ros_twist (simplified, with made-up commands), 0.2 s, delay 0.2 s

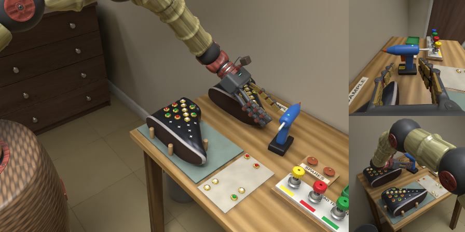R 846 -76 114, 35 -81 -48, -92 -40 1, 72. Camera 226 -577 694, 38 68 -63, 88 -48 0

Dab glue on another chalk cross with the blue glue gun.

twist: {linear: {x: 0.000, y: -0.001, z: 0.000}, angular: {x: 0.00, y: 0.00, z: 0.00}}
gripper: {position: 0.072}
